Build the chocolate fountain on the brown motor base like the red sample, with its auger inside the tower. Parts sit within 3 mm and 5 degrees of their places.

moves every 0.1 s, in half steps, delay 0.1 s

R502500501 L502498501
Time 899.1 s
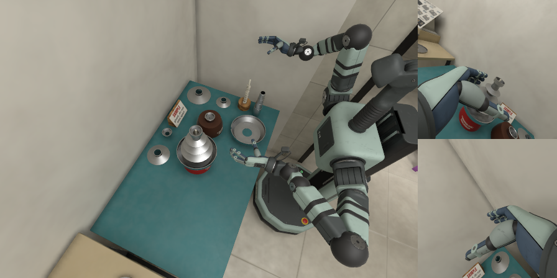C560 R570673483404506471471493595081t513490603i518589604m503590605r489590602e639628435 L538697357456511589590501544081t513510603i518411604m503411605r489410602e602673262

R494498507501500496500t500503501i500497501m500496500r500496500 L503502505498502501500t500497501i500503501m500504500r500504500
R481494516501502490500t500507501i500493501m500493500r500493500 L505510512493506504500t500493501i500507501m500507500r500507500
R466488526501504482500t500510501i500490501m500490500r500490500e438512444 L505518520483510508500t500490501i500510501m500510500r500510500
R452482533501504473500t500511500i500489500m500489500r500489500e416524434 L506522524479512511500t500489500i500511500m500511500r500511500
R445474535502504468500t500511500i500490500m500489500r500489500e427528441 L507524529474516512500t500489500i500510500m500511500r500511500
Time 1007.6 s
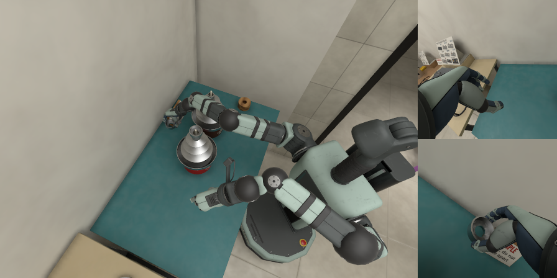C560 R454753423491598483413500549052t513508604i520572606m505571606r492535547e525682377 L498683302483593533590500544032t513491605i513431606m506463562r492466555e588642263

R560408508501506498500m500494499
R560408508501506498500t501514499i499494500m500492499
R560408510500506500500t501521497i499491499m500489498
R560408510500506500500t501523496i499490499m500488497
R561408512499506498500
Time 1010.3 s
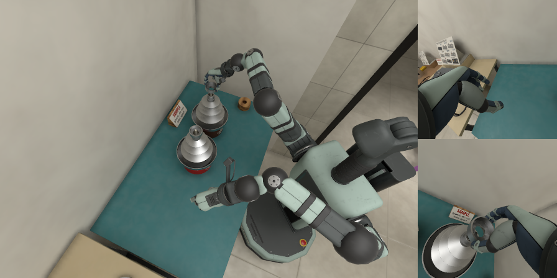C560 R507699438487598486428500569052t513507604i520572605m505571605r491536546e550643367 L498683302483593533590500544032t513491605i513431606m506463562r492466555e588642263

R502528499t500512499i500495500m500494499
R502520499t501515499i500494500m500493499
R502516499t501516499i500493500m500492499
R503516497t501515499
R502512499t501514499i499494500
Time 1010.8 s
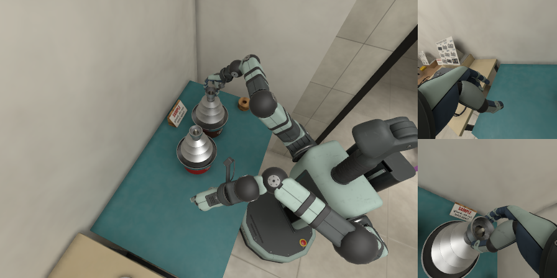C560 R507706438487598486428500569051t513508605i520572605m505571605r491536546e547645367 L498683303483593533590500544032t513491605i513431606m506463562r492466555e588642263

R502504499
hold
Rt501512499m500493499
Ri499495500
Rt500506500i500497500m500497500
Rt500501500i501500500m500500501
Rt500499500i500501500m500501500
hold
Ri499501500m500501499
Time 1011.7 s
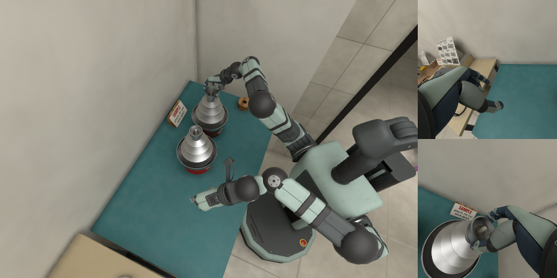C560 R507707438487598486428500569055t513505605i520573605m505572606r491536546e547645368 L498683303483593533590500544032t513491605i513431606m506463562r492466555e588642263

Rt500499500i500502500m500501500
Rt500495500i500505500m500505500
Rt500491500i500507500m500507500r500499504
Rt500494500i500505500
Rr500499504
R502488499r500499505
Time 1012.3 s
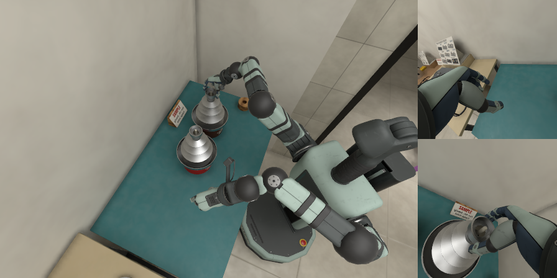C560 R507707438487598486428500569068t513498605i520580606m505579605r491535549e547645368 L498683303483593533590500544032t513491605i513431606m506463562r492466555e588642263

R502470499
R499448496499504502500r501499504
R490428489499512504500e516488479
R476416479497522505500e513490468
R461416469496528507500
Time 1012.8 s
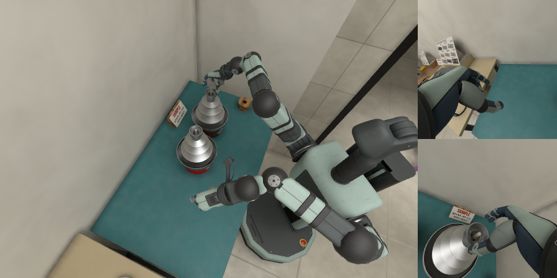C560 R505695436484598486432500574069t513498605i520580606m505580605r492534555e551642363 L498683303483593533590500544032t513491605i513431606m506463562r492466555e588642263

R450420462496530509500
R445422459496532509500
R443424458495532511500
R441424458495532511500
R444428460495528511500
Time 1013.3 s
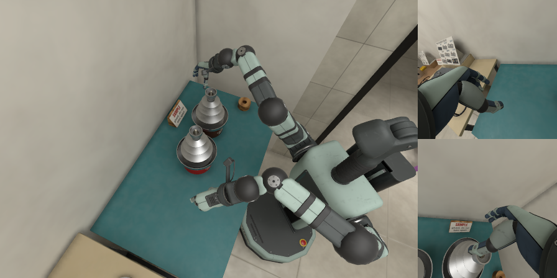C560 R490675426473595488456499590069t513498605i520580606m505580605r492534555e554640356 L498683302483593533590500544032t513491605i513431606m506463562r492466555e588642263

R450434464496522509500
R461446469496516507500
R475460479497512503500
R487476486
R497488495499502502500
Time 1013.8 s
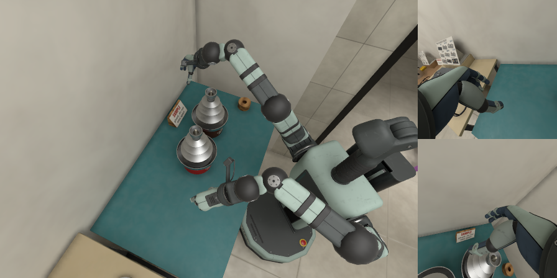C560 R479661419466594490471500596069t513498605i520580606m505580605r492534555e556638361 L498683303483593533590500544032t513491605i513431606m506463562r492466555e588642263

hold
hold
hold
hold
hold
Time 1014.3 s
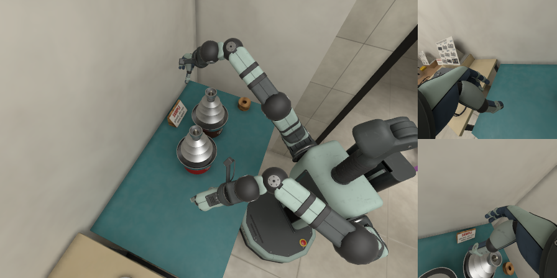C560 R478660418465593490472500596069t513498605i520580606m505580605r492534555e556638361 L498683302483593533590500544032t513491605i513431606m506463562r492466555e588642263

hold
hold
hold
hold
hold
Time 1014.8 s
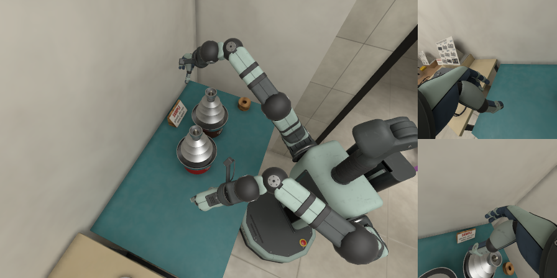C560 R478660419465593490472500596069t513498605i520580606m505580605r492534555e556638361 L498683303483593533590500544032t513491605i513431606m506463562r492466555e588642263

done
